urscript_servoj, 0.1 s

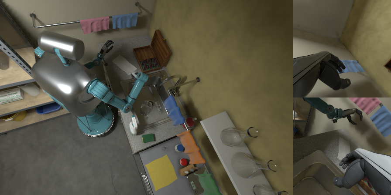R joints 16 27 7 111 60 -100 -43, 411 -278 88, 0 0 -100, 51 86 0, 40, tips 15 19 124, 21 75 125, 4 74 125. L joints 5 0 -26 98 40 30 -45, 528 74 201, 99 -10 -10, -10 -2 -99, 34, tips 15 -23 124, 21 -71 125, 4 -72 125. Torso joints 410. Base. Camera -208 -615 1278, 41 11 -91, 55 -82 15
servoj([0.2779, 0.4665, 0.1224, 1.9446, 1.0412, -1.7435, -0.7548]) # right
rq_move(149) # right
set_thumb([0.015, 0.019, 0.124]) # right
set_index([0.021, 0.075, 0.125]) # right
set_middle([0.004, 0.074, 0.125]) # right
servoj([0.0858, 0.0037, -0.4547, 1.7101, 0.6984, 0.5212, -0.7870]) # left
rq_move(166) # left
set_thumb([0.015, -0.023, 0.124]) # left
set_index([0.021, -0.071, 0.125]) # left
set_middle([0.004, -0.072, 0.125]) # left
set_torso([0.410])
set_base([0.000, 0.000, 0.0000])

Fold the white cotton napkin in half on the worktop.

rq_move(148) # right
set_index([0.021, 0.074, 0.125]) # right
servoj([0.0860, 0.0036, -0.4548, 1.7094, 0.6982, 0.5224, -0.7868]) # left
set_middle([0.004, -0.071, 0.125]) # left
set_base([0.000, -0.004, 0.1066])
